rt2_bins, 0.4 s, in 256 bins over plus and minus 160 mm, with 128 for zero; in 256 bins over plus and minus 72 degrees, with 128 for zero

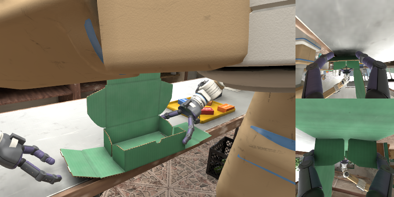R 443 -82 838, 8 83 -55, -100 9 0, 126, tips 0 -79 142, 0 84 139. L 470 302 834, -5 -71 -70, 100 -9 2, 57, tips 0 37 146, 0 -37 147. Base. Camera -18 402 1183, 73 -60 -32, -63 -78 4

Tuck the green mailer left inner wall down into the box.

0 128 128 128 128 128 128 0 128 128 128 128 128 128 126 102 122 129 129 128 139 128 128 128 128 128 128 128 128 128
